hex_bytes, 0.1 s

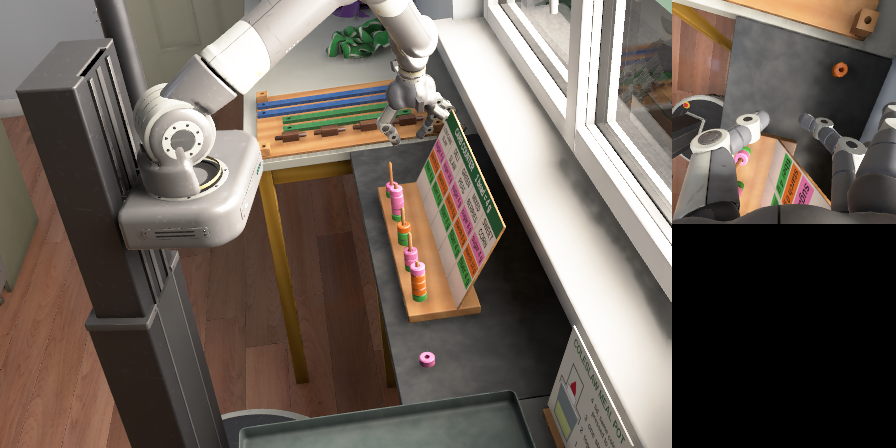R 67 968 1760, -8 97 24, 96 1 28, 39, tips 0 -32 176, 30 124 157, 0 30 178, -30 122 159. Camera 1083, -6 56 82, 99 11 0

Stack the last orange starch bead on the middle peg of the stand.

8318248357B98368E5BDC800800800800800800800800800800800800
